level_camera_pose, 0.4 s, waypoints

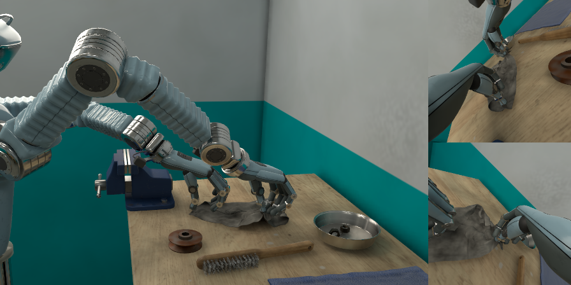R 137 442 997, 0 100 0, 85 0 52, 0, tips 16 83 125, 24 91 128, 7 92 128, -11 90 122, -28 93 107. L -15 471 1072, 2 100 0, -100 2 0, 35, tips 16 -63 127, 25 -114 128, 7 -115 128, -11 -115 123, -28 -118 106. Camera 500, 1 27 96, 100 -3 0
R534611499500600500585500552000t500500500i500500500m500500500r500500500l500500500 L496618518502600500400502500035t500500500i500500500m500500500r500500500l500500500

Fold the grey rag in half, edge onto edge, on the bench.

R534610499t502514494i498490497m499493498r500501500l500501500 L497622518502600500400502500035r500499500
